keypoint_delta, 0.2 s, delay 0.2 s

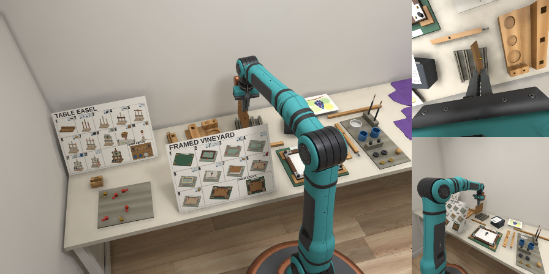R 114 1045 1230, -4 100 -3, -98 -4 -18, 4. Base. Camera 2008, -5 70 71, 100 6 0

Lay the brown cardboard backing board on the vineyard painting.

R629501457470495458492487439 B500500500
